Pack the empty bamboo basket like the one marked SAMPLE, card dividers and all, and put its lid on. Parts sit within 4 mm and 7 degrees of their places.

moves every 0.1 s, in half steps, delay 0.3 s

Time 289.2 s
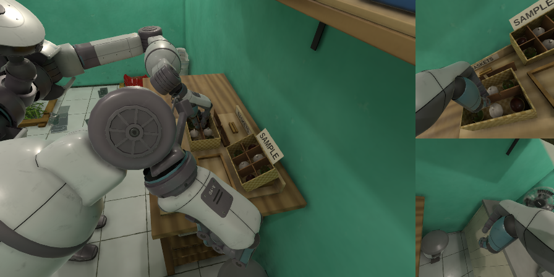C542 R517595287500600500589500455004t521540653i524576654m509554593e401590249 L505646431507600501409507459000t521457653i525436655m508446589e440597530

Li498482500m500500502
Lt500502500i499492500m500500503
Lt500499500i500502499
Lt500498500m500500502
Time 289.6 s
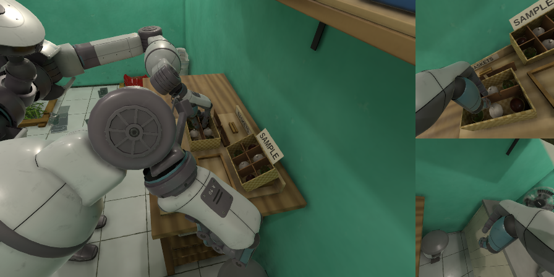C542 R517595287500600500589500455004t521540653i524576654m509554593e401590249 L505646431507600501409507459006t521461653i523423656m508446590e440597530

Lt500498500
L500496500
L500488500
L502474501
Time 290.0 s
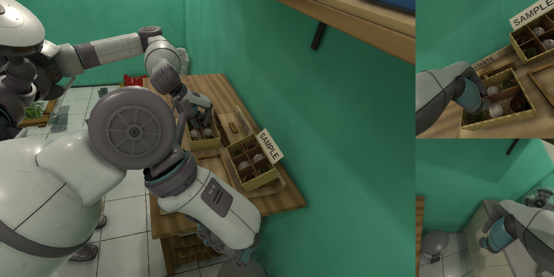C542 R517595287500600500589500455004t521540653i524576654m509554593e401590249 L505646431507600501409507459004t521460653i524425655m508446593e440597530

L501464504
L503460519
L508460538
L513464558e468486541
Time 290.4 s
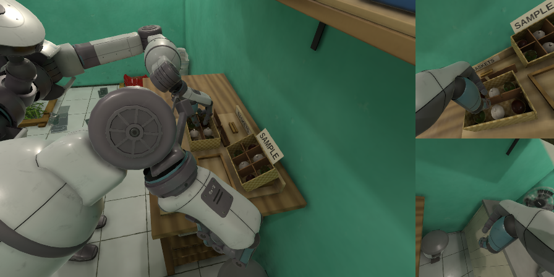C542 R517595287500600500589500455004t521540653i524576654m509554593e401590249 L506641431507600501409507459003t521459653i524425655m508446593e440595530

L514474568e463486544
L512484555
L509490536
L506496516
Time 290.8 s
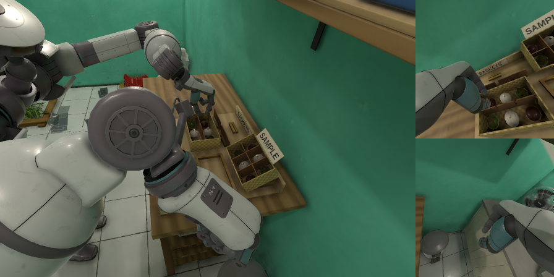C542 R517595287500600500589500455004t521540653i524576654m509554593e401590249 L508634442507600501409507459003t521459653i524425655m508446593e434592537

L503498505
hold
hold
hold
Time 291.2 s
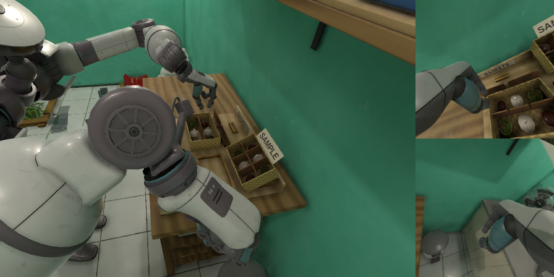C542 R517595287500600500589500455004t521540653i524576654m509554593e401590249 L509633447507600501409507459003t521459653i524425655m508446593e431592540

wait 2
L507502506
L513504514
L525506528501500498500
L537508537502500499500
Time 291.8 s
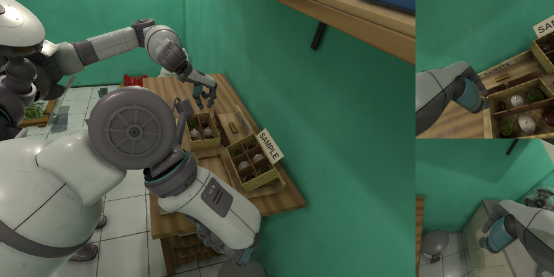C542 R517595287500600500589500455004t521540653i524576654m509554593e401590249 L510633448507600501409507459003t521459653i524425655m508446593e431593540

L542510543502500499500
L541508540503498497500e491502510
L529506531
L517502519
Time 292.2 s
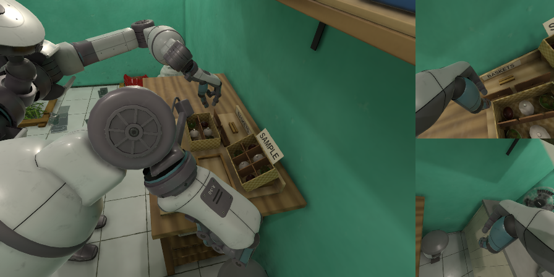C542 R517595287500600500589500455004t521540653i524576654m509554593e401590249 L517634455508600502409508459003t521459653i524425655m508446593e429594543

hold
L503500503
hold
hold
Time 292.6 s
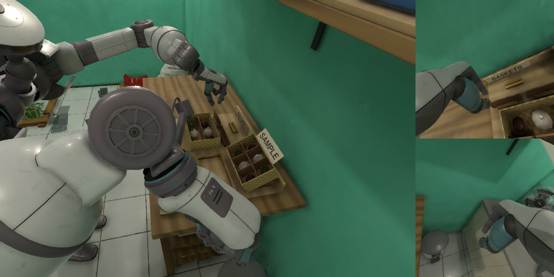C542 R517595287500600500589500455004t521540653i524576654m509554593e400590249 L521635460509600503410509458003t521459653i524425655m508446593e428595544

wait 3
L500510500
L500520500
L500534500
L500544500
L500544500e499518504
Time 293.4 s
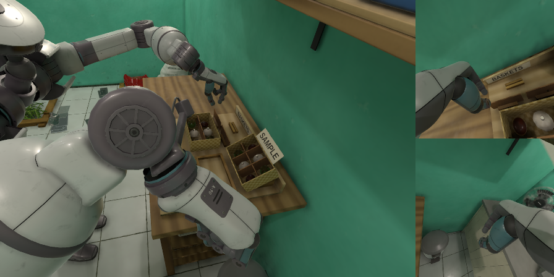C542 R517595287500600500589500455004t521540653i524576654m509554593e401590249 L521636460509600503410509458003t521459653i524425655m508446593e428596544

L500536500e499510502
L498522499
L499512498
L500506500
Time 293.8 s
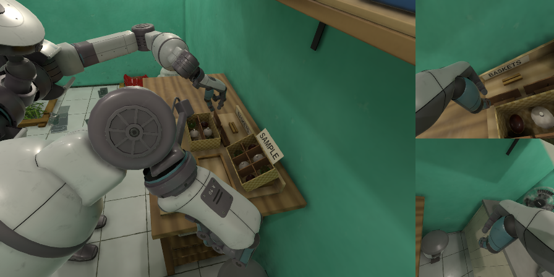C542 R517595287500600500589500455004t521540653i524576654m509554593e401590249 L522645460509600503410509458003t521459653i524425655m508446593e428599544

hold
hold
hold
Lt500496500i501504500
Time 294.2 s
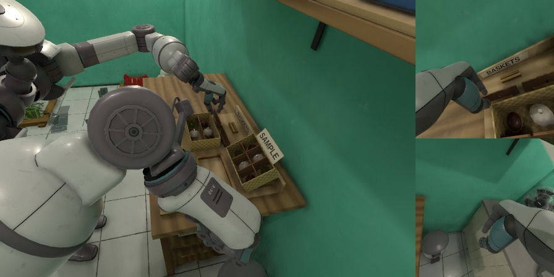C542 R517595287500600500589500455004t521540653i524576654m509554593e401590249 L522648460509600503410509458003t521459653i524425655m508446593e428600544

Lt500495500i501506500
Lt500495500i501506500
Lt500495500i501506500
Lt500495500i501506500
Lt500495500
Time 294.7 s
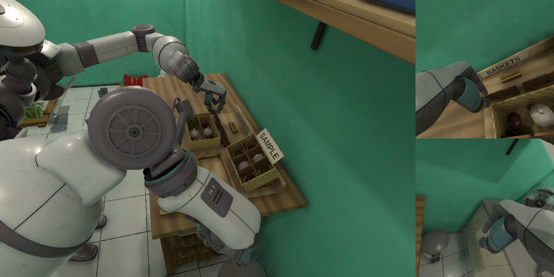C542 R517595287500600500589500455004t521540653i524576654m509554593e401590249 L521648460509600503410509458000t521455654i524429655m508446593e428600544

Lt500497498i500504498m500500499
Lt500497498i500504498m500500497
L500498500m500501496
L500490500m500500496
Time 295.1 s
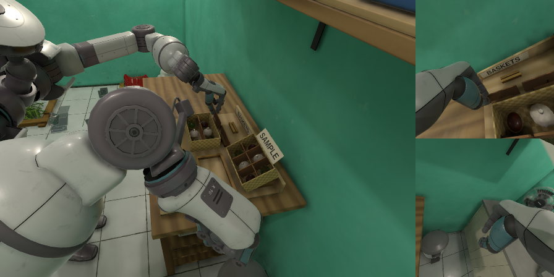C542 R517595287500600500589500455004t521540653i524576654m509554593e401590249 L521647460509600503410509458000t521452654i525433656m508446593e428600544

L500476500m500500496
L501460498
L499450498500504500500e498478499
L497448495500510500500e496474501
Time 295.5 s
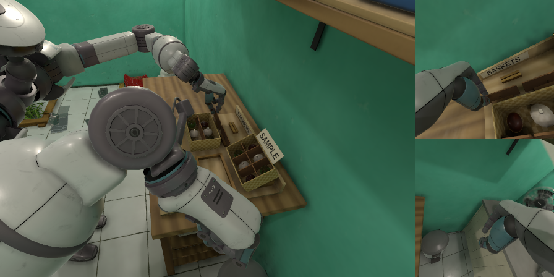C542 R517595287500600500589500455004t521540653i524576654m509554593e401590249 L521646460509600503410509458000t521453653i525433655m508446588e428599544

L496450491500520500500e490478507
L495454482500536500500e481484517
L492462477500550500500e475494524
L489472472498558501500e475502524
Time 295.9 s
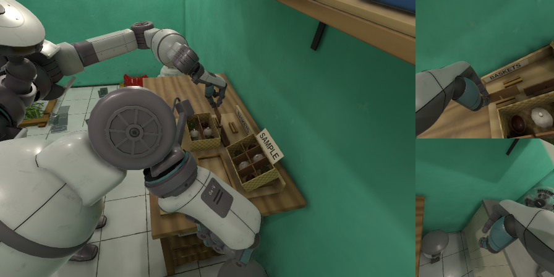C542 R517595287500600500589500455004t521540653i524576654m509554593e401590249 L521636459509600503408510463000t521453653i525433655m509446586e427595545

L488478470498564501500e475504524
L488482470498566501500
L488486470498566501500
L490486468498566499500
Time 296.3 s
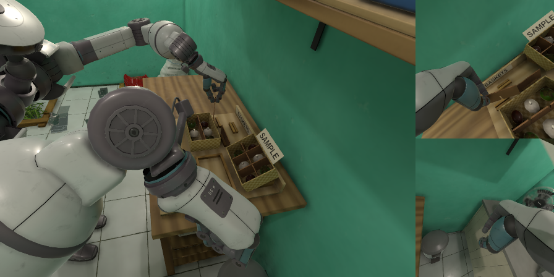C542 R517595287500600500589500455004t521540653i524576654m509554593e401590249 L519628453509600500400509500000t521453653i525433655m509446586e422594549

L490490470498564501500
L488492468498564501500e508512494
L488498468498566501500
L490504468498564501500
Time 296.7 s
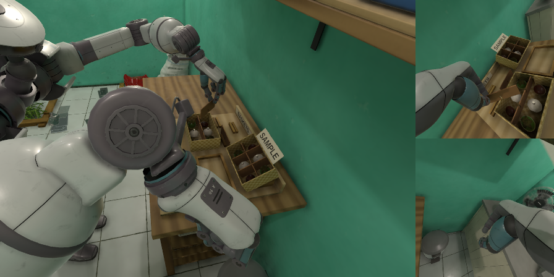C542 R517595287500600500589500455004t521540653i524576654m509554593e401590249 L517624446508600496412509547000t521453653i525433655m509446586e421597551

L493510473498556501500
L494514478499546502500
L496514484499530502500
L498514493499514502500
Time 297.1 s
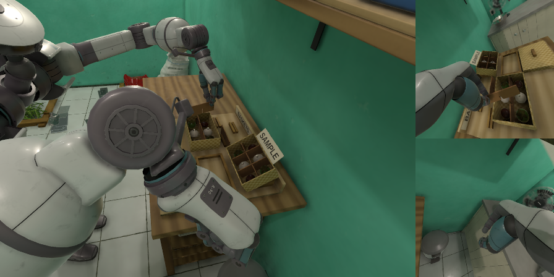C542 R517595287500600500589500455004t521540653i524576654m509554593e400590249 L514624440505600492442510581000t521453653i525433655m509446586e425601548

L499512498
L498512499e497500503
L500510500
L500506500
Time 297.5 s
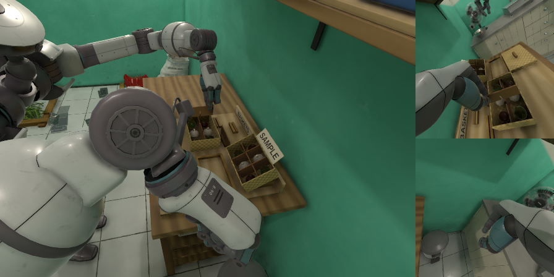C542 R517595287500600500589500455004t521540653i524576654m509554593e401590249 L513627437503600491458509590000t521453653i525433655m509446586e427605545

hold
hold
L500500500500502500500
hold
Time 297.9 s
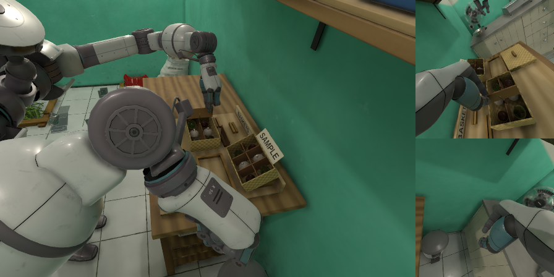C542 R517595287500600500589500455004t521540653i524576654m509554593e401590249 L513629437503600491458509590000t521453653i525433655m509446586e427604545

hold
hold
hold
hold
L498502499502498492500
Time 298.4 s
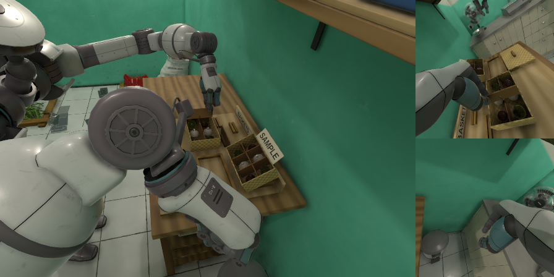C542 R517595287500600500589500455004t521540653i524576654m509554593e401590249 L513629437503600491459509591000t521453653i525433655m509446586e427605545

L499506498506496487500
L497508497506498487500
L496508499503500490500
L496512501500500494500
L498512499499500496500
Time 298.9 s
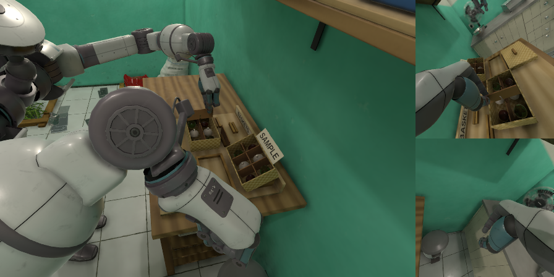C542 R517595287500600500589500455004t521540653i524576654m509554593e401590249 L513629436510599494458510590000t521453653i525433655m509446586e426604547

L498510499501500498500
L498508499499500502500
L498508499499500504500
L502508501498500506500
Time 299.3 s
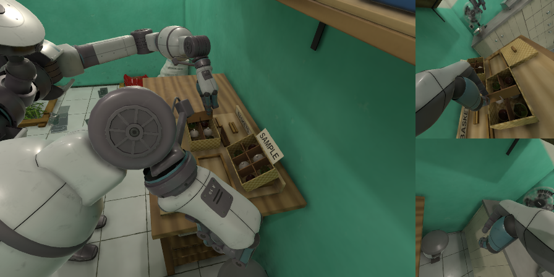C542 R517595287500600500589500455004t521540653i524576654m509554593e401590249 L513632437513599494459511590000t521453653i525433655m509446586e425606548

L504508501500500508500
L504508501500500508500
L504510499498500508500
L506512502497500510500
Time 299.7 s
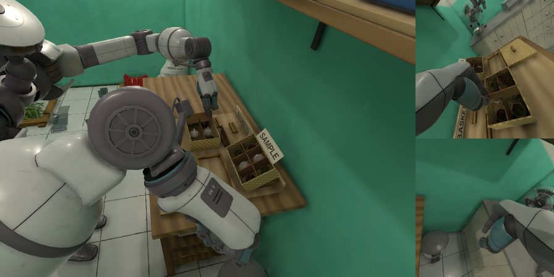C542 R517595287500600500589500455004t521540653i524576654m509554593e401590249 L513634437509599493458510590000t521453653i525433655m509446586e426606547

hold
L502502501
hold
hold
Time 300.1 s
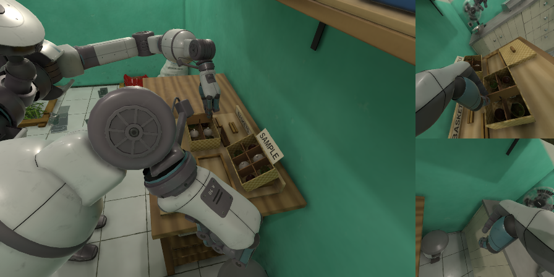C542 R517595287500600500589500455004t521540653i524576654m509554593e401590249 L513636437503600492458509590000t521453653i525433655m509446586e427608546

hold
hold
hold
L500504500e497494503
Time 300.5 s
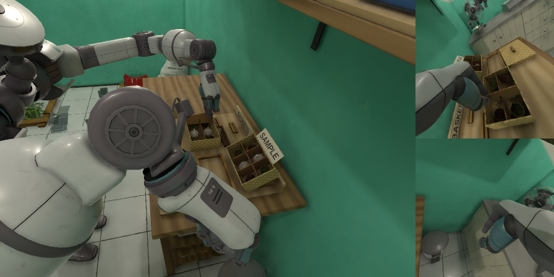C542 R517595287500600500589500455004t521540653i524576654m509554593e401590249 L513636437504600492458509590000t521453653i525433655m509446586e427608546

L500506500
L500510500
L500514500
L499518502
L499518502
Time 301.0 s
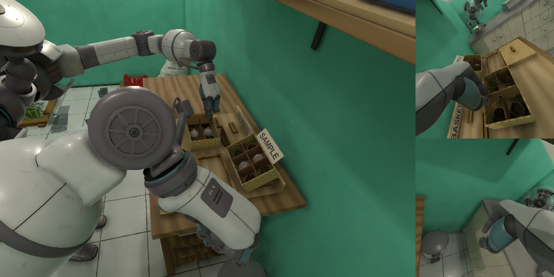C542 R517595287500600500589500455004t521540653i524576654m509554593e401590249 L513637437504600492458509590000t521453653i525433655m509446586e427607546

L500520500
L501522498500502500500
L500524500
L500524500
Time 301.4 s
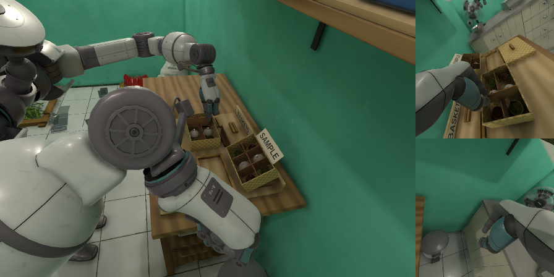C542 R517595287500600500589500455004t521540653i524576654m509554593e401590249 L513641437504600492458509590000t521453653i525433655m509446586e426609546

L500518500
L500508500
L500502500
hold
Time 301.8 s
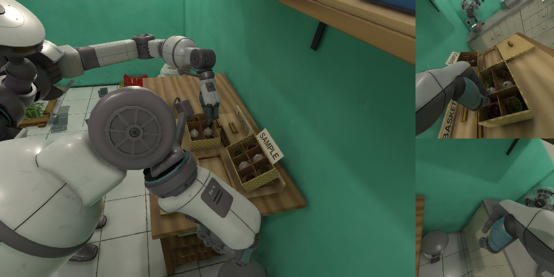C542 R517595287500600500589500455004t521540653i524576654m509554593e401590249 L513646437503600492458509591000t521453653i525433655m509446586e426612546

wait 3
Lt501498500i500502500
Lt500499500i500501500
Lt500501500i500499500
hold
